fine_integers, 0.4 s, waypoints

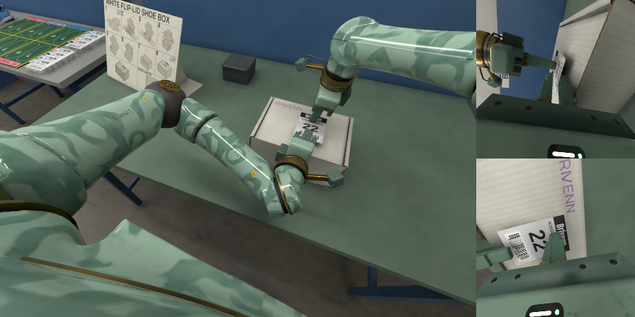R 613 4 129, 10 7 -99, 99 4 10, 0. L 524 7 135, 98 -6 -19, -20 -1 -98, 12. Base. Head 25 55. Camera 155 30 503, 52 24 -82, 42 -91 0
61258,408,12881,21521,22436,1847,0,52432,697,13493,-13402,13882,-11687,1220,0,0,0,4355,9604

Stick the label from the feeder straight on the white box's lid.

61308,419,12284,21523,22477,1859,0,50950,2623,13631,-13433,13932,-11688,1221,-4,-5,0,4324,9599
